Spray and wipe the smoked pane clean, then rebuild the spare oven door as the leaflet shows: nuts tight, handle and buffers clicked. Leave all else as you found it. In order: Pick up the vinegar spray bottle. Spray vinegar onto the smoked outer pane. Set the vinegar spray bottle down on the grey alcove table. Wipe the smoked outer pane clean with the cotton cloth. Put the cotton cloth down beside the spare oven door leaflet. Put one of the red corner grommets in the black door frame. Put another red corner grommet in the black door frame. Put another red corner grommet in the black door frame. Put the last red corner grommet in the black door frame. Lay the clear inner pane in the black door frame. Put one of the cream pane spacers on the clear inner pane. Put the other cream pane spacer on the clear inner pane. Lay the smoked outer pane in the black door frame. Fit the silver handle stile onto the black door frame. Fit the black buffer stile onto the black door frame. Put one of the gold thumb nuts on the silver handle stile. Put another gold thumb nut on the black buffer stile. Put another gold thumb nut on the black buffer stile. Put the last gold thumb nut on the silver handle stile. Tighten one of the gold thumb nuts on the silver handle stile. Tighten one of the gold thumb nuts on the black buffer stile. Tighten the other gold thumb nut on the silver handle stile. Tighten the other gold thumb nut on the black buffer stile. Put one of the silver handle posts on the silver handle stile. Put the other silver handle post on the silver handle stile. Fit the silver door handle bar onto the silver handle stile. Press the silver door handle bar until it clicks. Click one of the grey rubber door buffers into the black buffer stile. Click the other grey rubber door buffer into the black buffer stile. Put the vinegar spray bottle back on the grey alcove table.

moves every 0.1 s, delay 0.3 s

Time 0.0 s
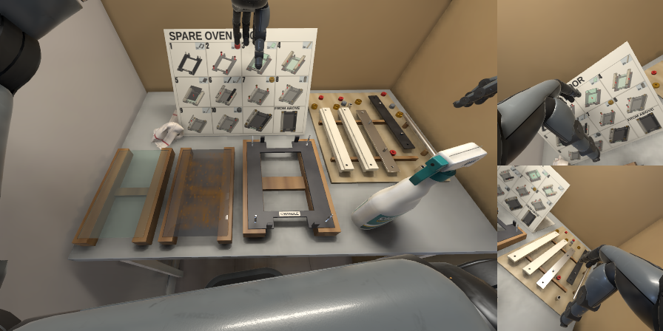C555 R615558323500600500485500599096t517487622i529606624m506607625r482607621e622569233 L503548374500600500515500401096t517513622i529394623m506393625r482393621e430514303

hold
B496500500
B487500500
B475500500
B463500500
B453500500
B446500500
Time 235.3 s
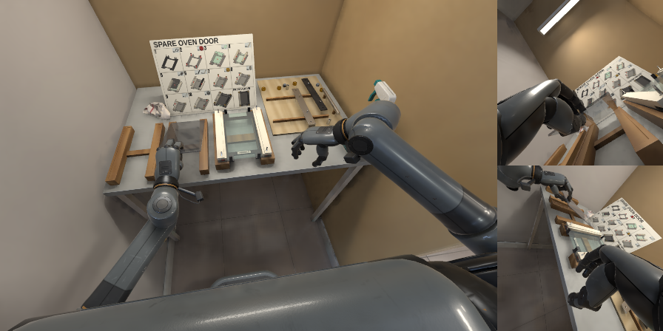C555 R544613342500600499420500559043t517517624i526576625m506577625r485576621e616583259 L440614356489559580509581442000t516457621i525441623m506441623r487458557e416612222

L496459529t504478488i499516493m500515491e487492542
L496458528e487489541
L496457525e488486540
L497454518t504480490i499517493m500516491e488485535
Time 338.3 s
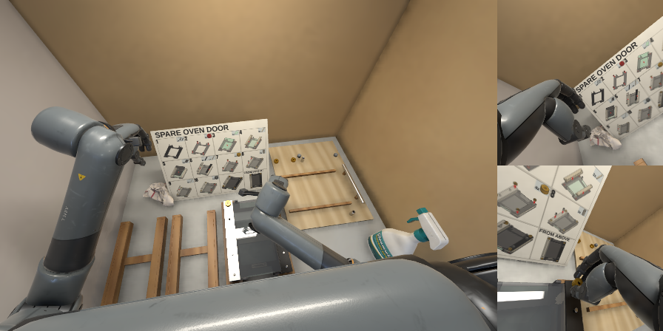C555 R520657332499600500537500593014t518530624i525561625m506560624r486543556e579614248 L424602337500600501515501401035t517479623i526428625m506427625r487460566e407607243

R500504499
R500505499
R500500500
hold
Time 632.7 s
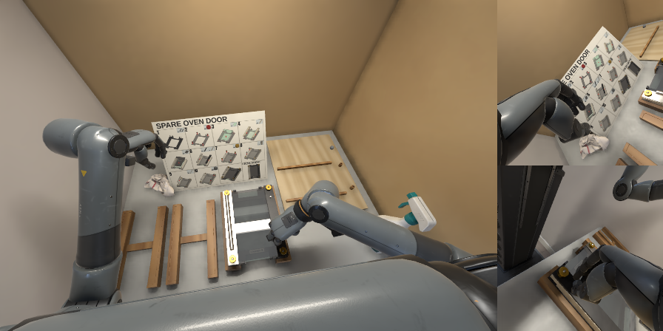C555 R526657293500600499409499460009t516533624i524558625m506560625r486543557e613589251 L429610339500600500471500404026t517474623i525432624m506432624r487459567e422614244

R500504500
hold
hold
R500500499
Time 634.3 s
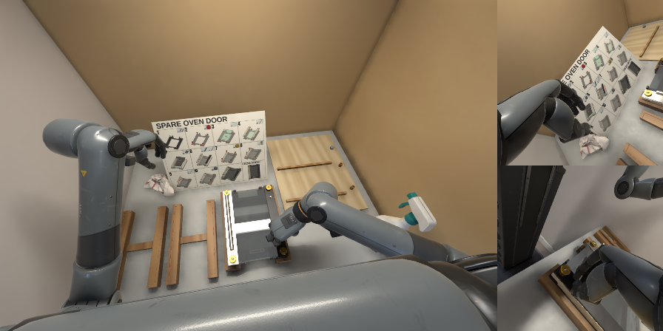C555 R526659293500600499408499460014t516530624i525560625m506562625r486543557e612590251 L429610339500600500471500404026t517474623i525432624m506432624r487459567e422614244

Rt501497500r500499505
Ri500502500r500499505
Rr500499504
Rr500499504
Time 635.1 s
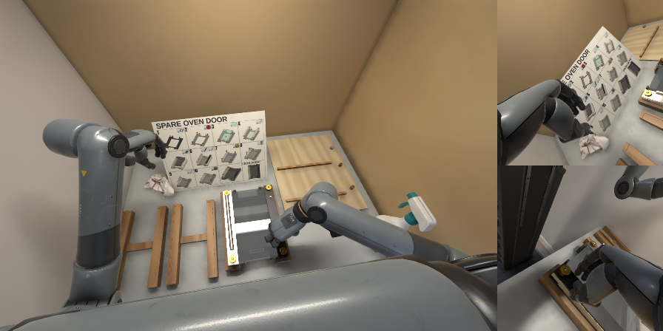C555 R526659293500600499408499460026t517525624i525568625m506568625r487540566e613590251 L429610339500600500471500404026t517474623i525432624m506432624r487459567e422614244

R503476507500508500500e505493495
R508477519500520500500e505493486
R514483530500532500500e503495479
R518490539500542500500e498501474
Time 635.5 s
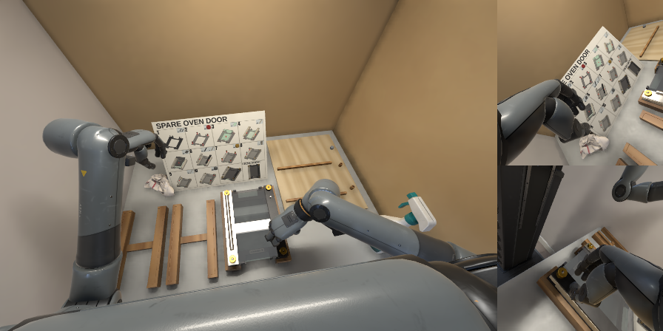C555 R527653294500600500407499464026t517525624i525568625m506568625r487540566e614587250 L429610339500600500471500404026t517474623i525432624m506432624r487459567e422614244

R519495544500547500500e490511472
R519496546500548500500e481520473
R519497545501549500500e472527477
R519497545501549499500e464533482
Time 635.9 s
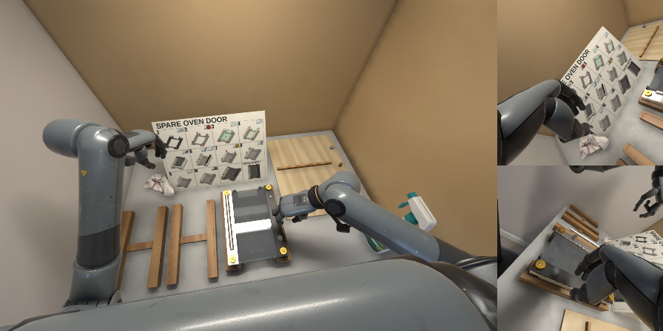C555 R533647310499600499402499522026t517525624i525568625m506568625r487540566e613588240 L429610339500600500471500404026t517474623i525432624m506432624r487459567e422614244

R520497545501548499500e456538491
R519496546501549499500
R519497546501549499500
R519496546501547499500
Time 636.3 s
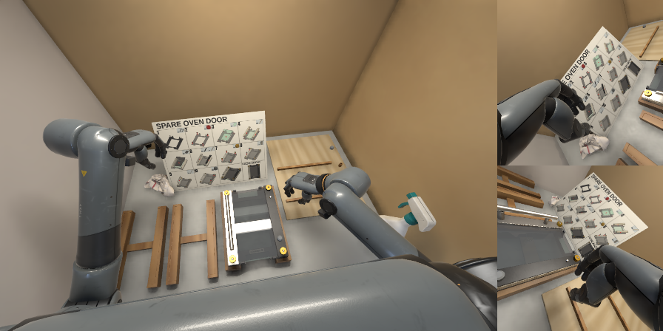C555 R542646330498600499442500582026t517525624i525568625m506568625r487540566e598602233 L429610339500600500471500404026t517474623i525432624m506432624r487459567e422614244

R523497546501542499500
R529498547501534499500
R536499547500526499500
R542500548500519499500
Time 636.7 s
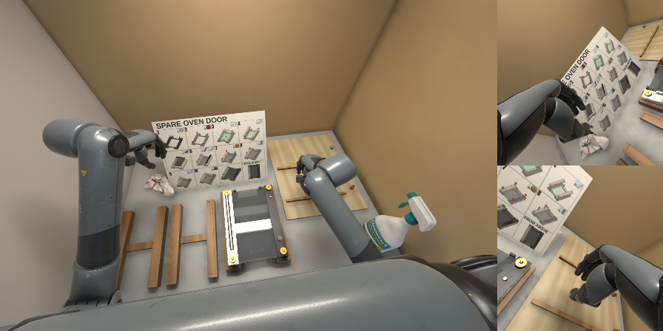C555 R552644350498600500508500600026t517525624i525568625m506568625r487540567e578614242 L429610339500600500471501404026t517474623i525432624m506432624r487459567e422614244

R545501549501515499500
R545500549501514499500
R545500549500514499500
R545500549501514499500e505481548
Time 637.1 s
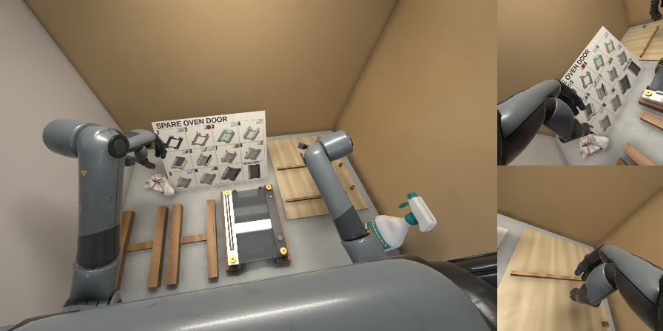C555 R569644371498600500539501592026t517525624i525568625m506568625r487540567e574615261 L429610339500600500471501404026t517474623i525432624m506432624r487459567e422614244

R545500548501514499500e505477548
R543500546501514499500
R537500540501512499500
R527499530501508499500
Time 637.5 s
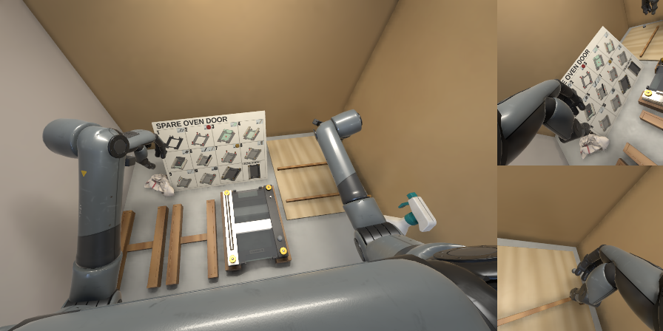C555 R589645392499600500558501581026t517525624i525568625m506568625r487540567e575607283 L429610339500600500471501404026t517474623i525432624m506432624r487459567e422614244

R516499518501505499500
hold
R501499501
hold
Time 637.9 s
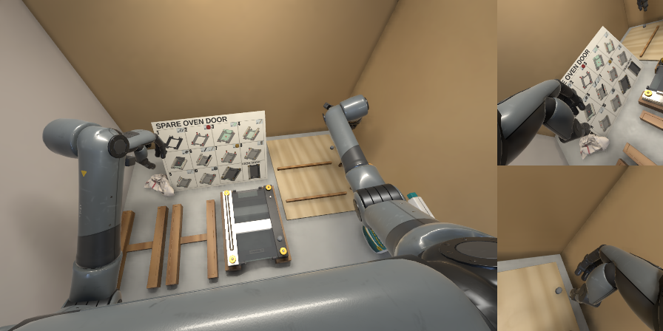C555 R601645406499600500569501573026t517525624i525568625m506568625r487540567e574596298 L429610338500600500471500404026t517474623i525432624m506432624r487459567e422614244

hold
R499502500 L500502500
R499509500e500508500 L500509500e500509500
R500517500e501517501 L500517500e500517500
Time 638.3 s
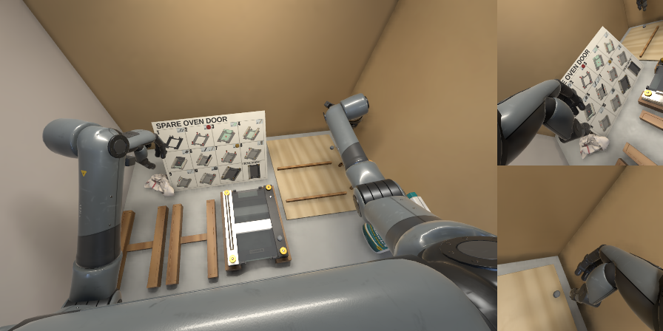C555 R602645406500600501569500572026t517525624i525568625m506568625r487540567e574596298 L429610339500600500471501404026t517474623i525432624m506432624r487459567e422614244

R500522500e500521501 L500522500e500522500
R500522501e500520501 L500522500e500521499
R500519500e500520501 L500520500e500520500
R500512500500500500500e501516500 L500513500e499516502
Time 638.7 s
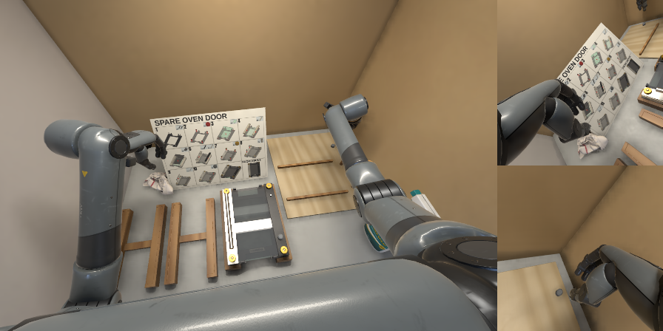C555 R602646406500600501569500573026t517525624i525568625m506568625r487540567e574596298 L429611339500600500471501404026t517474623i525432624m506432624r487459567e422614244

hold
hold
hold
hold
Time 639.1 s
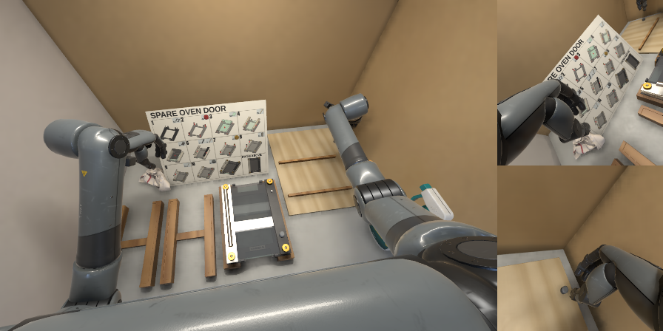C555 R601645406500600501569500573026t517525624i525568625m506568625r487540567e575596298 L429610339500600500471500404026t517474623i525432624m506432624r487459567e422614244

hold
R500513500
R500526500
R499529501
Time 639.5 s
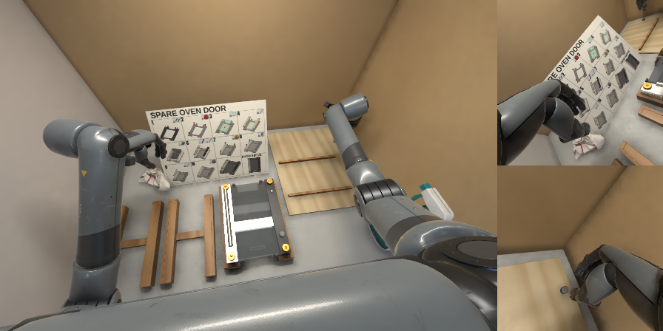C555 R601645406500600501569500573026t517525624i525568625m506568625r487540567e575596298 L429610339500600500471500404026t517474623i525432624m506432624r487459567e422614244

R499527501
R500521500500500500500
R500514499
R500507499
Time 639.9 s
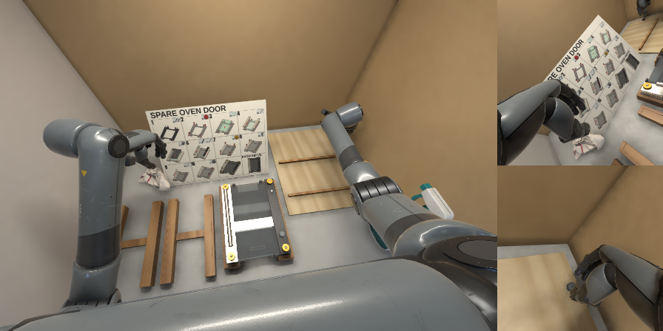C555 R601657407500600500569500572026t517525624i525568625m506568625r487540567e572595300 L429610339500600500471500404026t517474623i525432624m506432624r487459567e422614244

hold
hold
Rt500504500i500497500m500496500
Rt500506500i499494500m500493500
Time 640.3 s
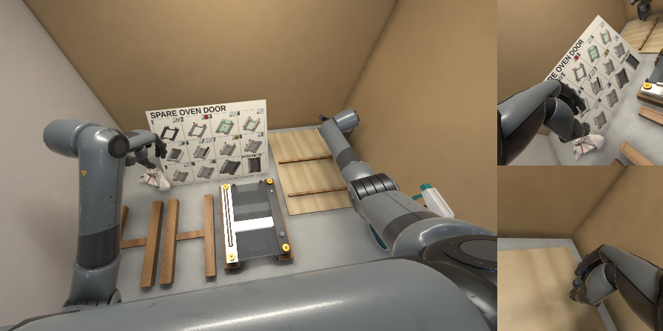C555 R601661407500600500569500573026t517525624i525568625m506568625r487540567e571595301 L429610339500600500471500404026t517474623i525432624m506432624r487459567e422614244

Rt500506500
Rt500506500i499494500m500493499
Rt500506500i499494500m500493500
Rt500506500i499494500m500494500
Rt500504499i500498499m500499499
Rt501508497i500497498m500498497r500500498
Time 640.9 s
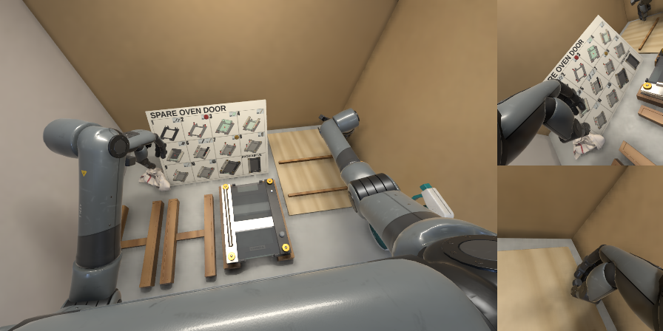C555 R601661407500600500569500573012t517532624i525562625m506560625r487540567e571595301 L429610339500600500471500404026t517474623i525432624m506432624r487459567e422614244

Rt501510496i500497498m500497497r500500497
Rm500496498
Ri500494499m500494499r500500497
Rm500494498r500500497
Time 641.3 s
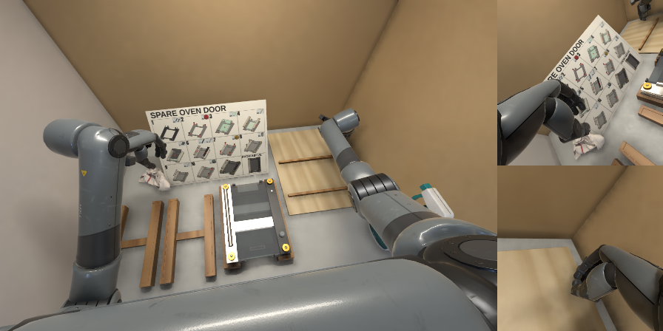C555 R601661406500600500569500573010t517533624i525561625m506559625r487541566e571595301 L429610339500600500471500404026t517474623i525432624m506432624r487459567e422614244

hold
Rr500500497
hold
hold
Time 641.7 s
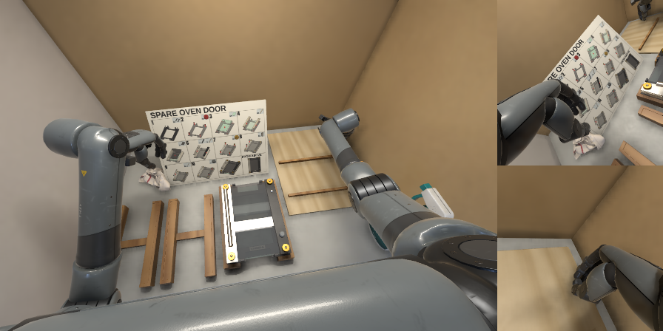C555 R601661406500600500569500573009t517533623i525560625m506559625r487541562e571595301 L429610339500600500471500404026t517474623i525432624m506432624r487459567e422614244

R500488500t501510498m500496498r500501498
R500474500
R500457500
R497447498499498500500r500501498
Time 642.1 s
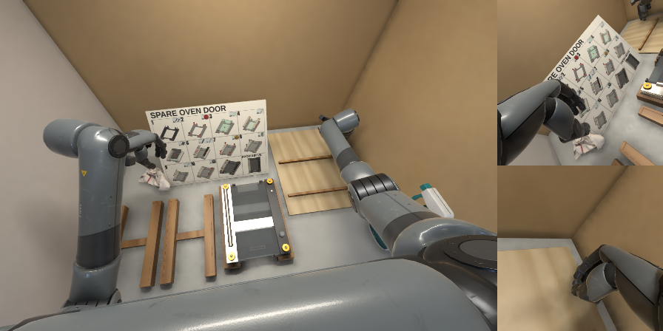C555 R601659406500600500569500573010t517533624i525560625m506558625r487541559e572595300 L429610339500600500471500404026t517474623i525432624m506432624r487459567e422614244

R486454488499489500500
R474468477500479500500
R463483465499470500500
R455492458499464500500e514522454
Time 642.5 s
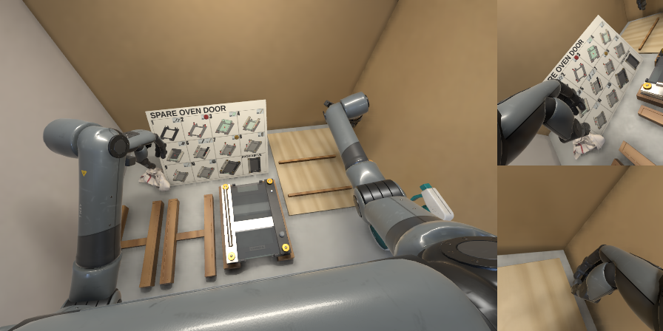C555 R599639404500600500564500577009t517533624i525560625m506559625r487542557e575598295 L429611339500600500471500404026t517474623i525432624m506432624r487459567e422614244

R450497455499462501500e516517454
R450498455499461501500
R450498456499460501500
R450498457499460501500
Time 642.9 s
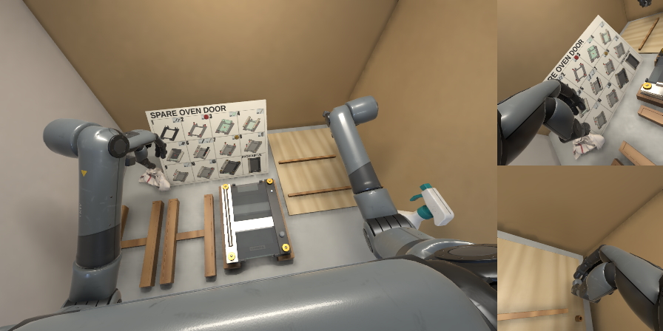C555 R581634387500600501519499598009t517533624i525560625m506559625r486542556e581608276 L429610339500600500471500404026t517474623i525432624m506432624r487459567e422614245

R448498457499460501500
R448499457499461501500
R448499457498461501500
R448499458498461501500
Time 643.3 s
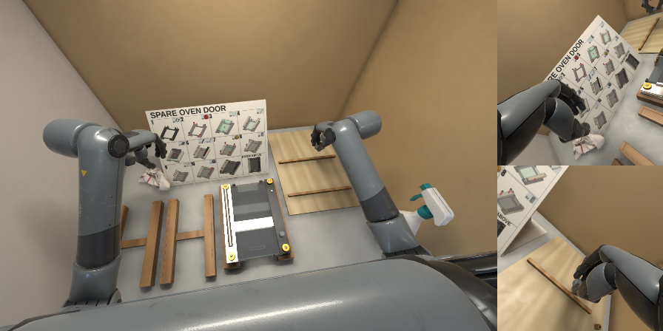C555 R559633368501600501460499592009t517533624i525560625m506559625r486542556e588609262 L429610339500600500471500404026t517474623i525432624m506432624r487459567e422614244

R448500459499461501500
R450503461499462501500e502498505
R458511466499467501500e498500507
R466519473499473501500e497501506
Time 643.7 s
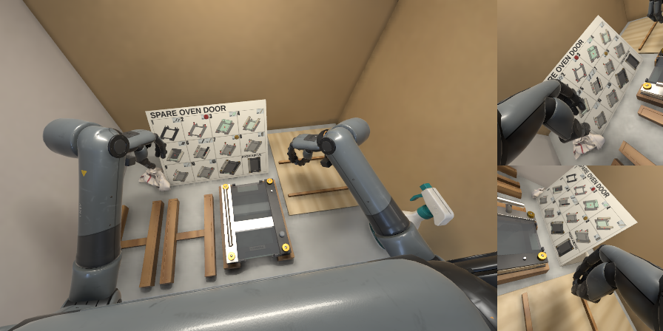C555 R537632349501600501416500555009t517533624i525560625m506559625r486542556e592607260 L429610339500600500471500404026t517474623i525432624m506432624r487459567e422614244

R477521481499480501500e497501504
R486518488499487501500
R493511494
R497504498
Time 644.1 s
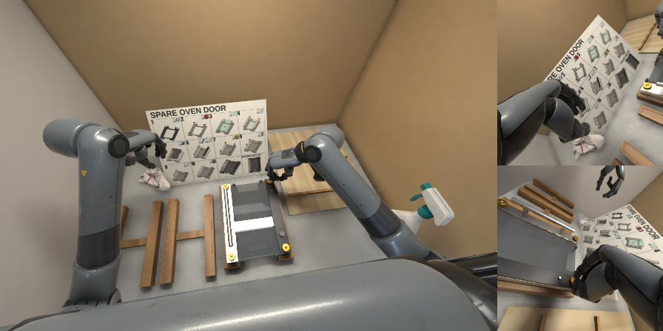C555 R522639337500600500401500516009t517533624i525560625m506559625r486542556e592607262 L429610339500600500471500404026t517474623i525432624m506432624r487459567e422614244

R499501500500500500500
R500500500
hold
hold
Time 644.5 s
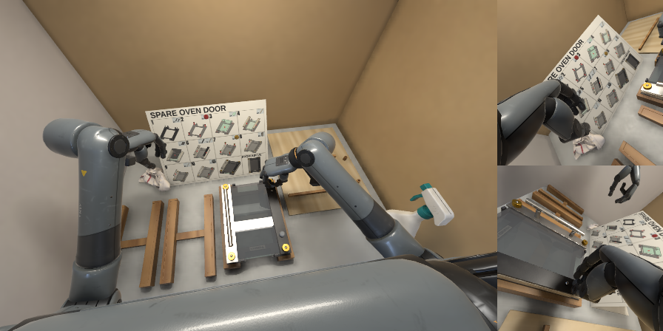C555 R520642336500600500401500511009t517533624i525560625m506559625r486542556e591607262 L429610339500600500471500404026t517474623i525432624m506432624r487459567e422614244

R500500499
R500501497
R500502496
R500503496
R499503495
R499503495
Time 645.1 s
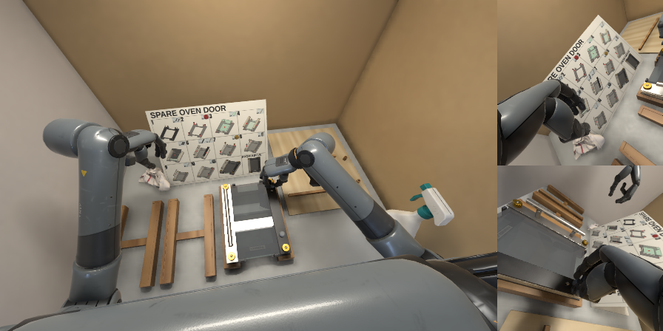C555 R520642335500600500401500511009t517533624i525560625m506559625r486542556e591607261 L429610339500600500471500404026t517474623i525432624m506432624r487459567e422614244

R500503496
R500504498
R500505499
R500505500
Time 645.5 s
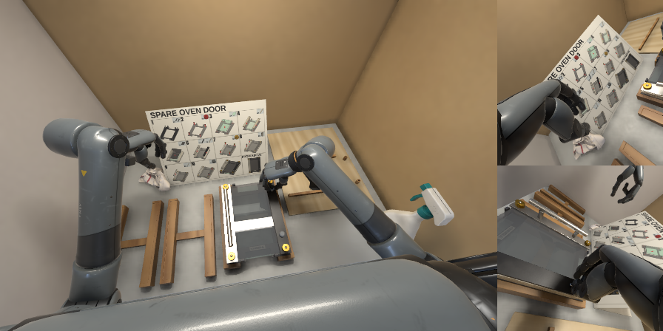C555 R520643333500600500401500511009t517533624i525560625m506559625r486542556e591607259 L429610339500600500471500404026t517474623i525432624m506432624r487459567e422614244

R500505500
R500505499
R500506499
R500507500
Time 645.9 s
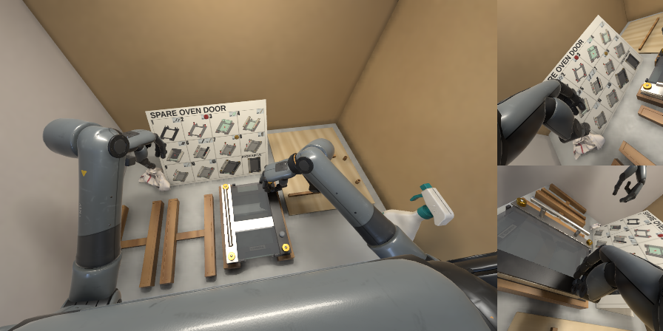C555 R520645333500600500401500511009t517533624i525560625m506559625r486542556e591608259 L429610339500600500471500404026t517474623i525432624m506432624r487459567e422614244

R500504501
hold
hold
hold
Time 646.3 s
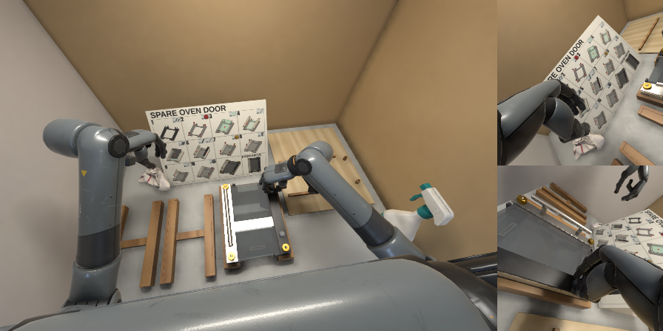C555 R520647332500600500401500511009t517533624i525560625m506558624r486542556e591608258 L429610339500600500471501404026t517474623i525432624m506432624r487459567e422614245

R500501501
R500499501
hold
hold
hold
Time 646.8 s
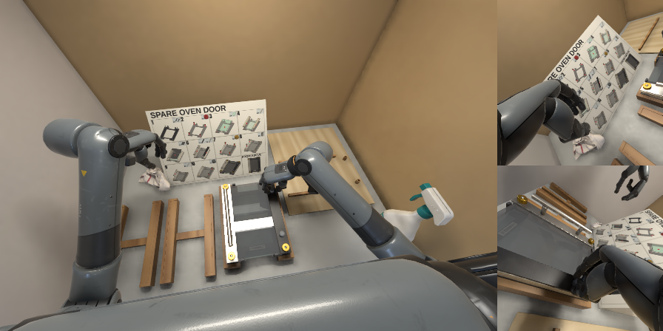C555 R520647332500600500401500511009t517533624i525560625m506558624r486542556e591608258 L429610339500600500471501404026t517474623i525432624m506432624r487459567e422614245

hold
R500499501t500508497m500497499
Rt500509497
hold
hold
Ri500494498
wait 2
Rt500505499i500497499m500498500
Rt500501500i500501500m500500501
Rt500499500m500501500
Rt500498500i500502500m500502499
Rt500498500i500502500m500503499
Rt500497500i500503500m500503500
Rt500494499i501507499m500508500r500499504
Rt500495500i501505500r500498506
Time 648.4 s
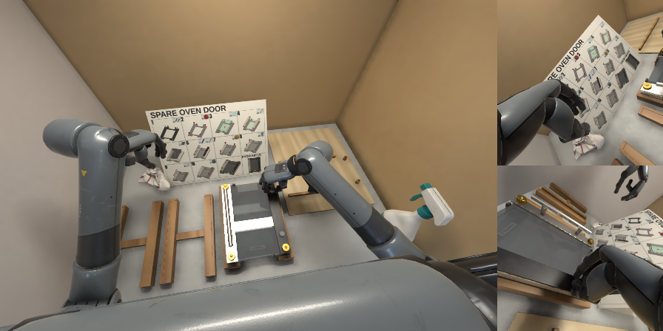C555 R520647333500600500401500511014t517531624i525562625m506560625r486542556e591608258 L429610339500600500471500404026t517474623i525432624m506432624r487459567e422614244

Rt500497500r500498507
Ri500501500m500501500r500499506
Rr500500504
Rr500500503
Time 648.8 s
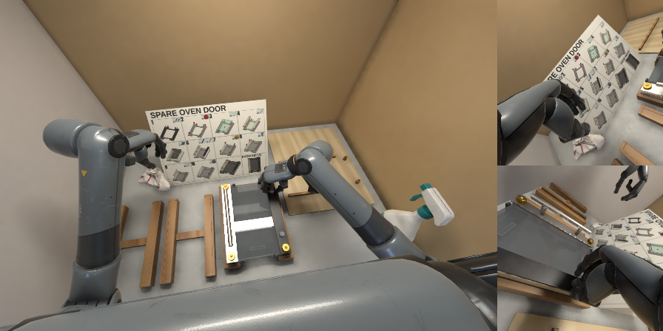C555 R520647333500600500401500511026t517526624i525568625m506568625r487541561e591608258 L429610339500600500471500404026t517474623i525432624m506432624r487459567e422614244

R500495499
R500485499
R502475500500505500500
R505469502500514500500
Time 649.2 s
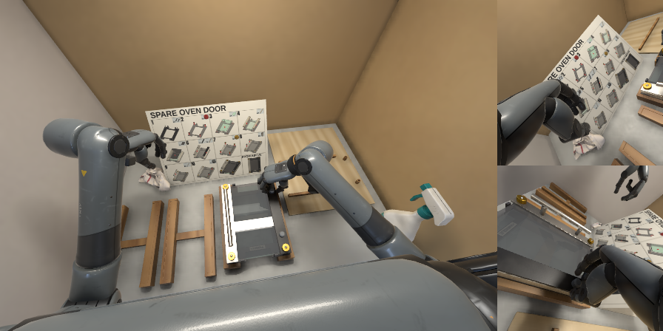C555 R520647332500600500401500511026t517525624i525568625m506568625r487540566e591608258 L429610339500600500471500404026t517474623i525432624m506432624r487459567e422614244

R509470503500524500500e497504485
R512475504500533500500e491507477
R512481504500533500500
R508487503500526501500
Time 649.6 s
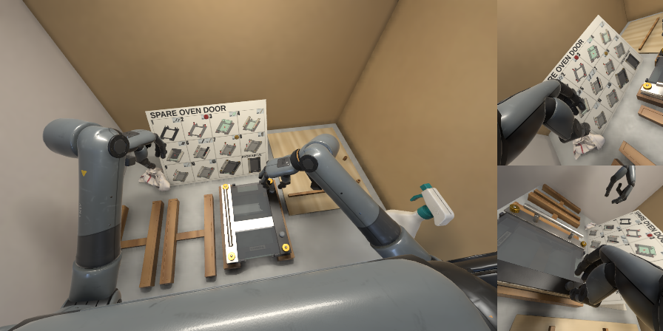C555 R522635333500600500403500526026t517525624i525568625m506568625r487540567e592608255 L429610339500600500471500404026t517474623i525432624m506432624r487459567e422614244

R505493503500516500500
hold
hold
hold
